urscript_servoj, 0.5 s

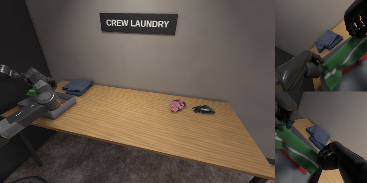R joints 120 29 -83 93 -108 78 -126, 602 -59 213, 10 2 -99, 97 22 11, 0, tips 22 47 121, 23 61 127, 4 54 124, -13 51 122, -28 53 110. L joints 132 38 -98 101 78 -74 63, 584 127 213, 10 -1 -99, -99 6 -10, 0, tips 19 -48 121, 27 -59 127, 4 -51 124, -13 -49 122, -27 -51 110. Torso joints 155. Base. Camera -76 -1011 733, 83 24 -50, 29 -96 2
servoj([2.0981, 0.4993, -1.4567, 1.6204, -1.8765, 1.3628, -2.2014]) # right
rq_move(255) # right
set_thumb([0.022, 0.047, 0.121]) # right
set_index([0.023, 0.061, 0.127]) # right
set_middle([0.004, 0.054, 0.124]) # right
set_ring([-0.013, 0.051, 0.122]) # right
set_little([-0.028, 0.053, 0.110]) # right
servoj([2.3076, 0.6578, -1.7128, 1.7578, 1.3603, -1.2989, 1.0909]) # left
rq_move(255) # left
set_thumb([0.019, -0.048, 0.121]) # left
set_index([0.027, -0.059, 0.127]) # left
set_middle([0.004, -0.051, 0.124]) # left
set_ring([-0.013, -0.049, 0.122]) # left
set_little([-0.027, -0.051, 0.110]) # left
set_torso([0.155])
set_base([0.000, 0.000, 0.0000])

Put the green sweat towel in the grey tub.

servoj([2.0990, 0.5304, -1.4634, 1.7065, -1.8855, 1.4003, -2.1205]) # right
set_thumb([0.020, 0.070, 0.108]) # right
set_index([0.019, 0.037, 0.116]) # right
set_middle([0.005, 0.047, 0.121]) # right
servoj([2.2975, 0.6762, -1.7087, 1.8077, 1.3595, -1.2917, 1.0917]) # left
set_thumb([0.020, -0.072, 0.108]) # left
set_index([0.020, -0.037, 0.117]) # left
set_middle([0.004, -0.046, 0.121]) # left
